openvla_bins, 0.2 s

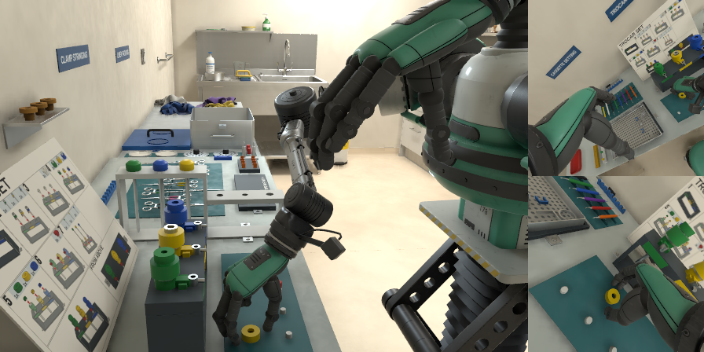R -21 247 709, -3 95 31, -90 12 -43, 44, tips 15 18 124, 24 76 126, 6 76 125, -10 40 66, -21 39 59. L 109 -24 405, -2 95 32, 99 -2 11, 96, tips 15 12 123, 21 -106 124, 4 -106 125, -13 -107 122, -28 -104 102. Base. Camera 483, 2 -95 -32

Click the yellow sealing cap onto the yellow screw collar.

128 128 128 128 128 128 91 128 131 128 128 124 128 128 125 128 128 128 128 128 128 128 128 128 128 128 128 128 255 128 128 128 128 128 128 128 128 128 128 128 128 128 128 128 128 128 128
